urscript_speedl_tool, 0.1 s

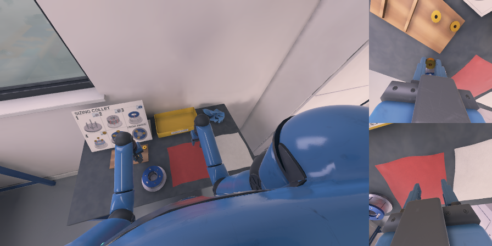R 86 760 396, -1 100 0, 97 1 24, 54. L -278 765 296, 0 100 1, 84 0 54, 25. Base. Camera 876, 0 81 58, 100 0 0

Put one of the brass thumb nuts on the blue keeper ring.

speedl(in_tool([0.000, 0.000, 0.000, 0.00, 0.00, 0.00]), a=5) # right
rq_move(109) # right
speedl(in_tool([-0.161, 0.062, -0.029, 0.03, -0.02, 0.18]), a=5) # left
rq_move(255) # left
set_base([0.000, 0.000, 0.00])
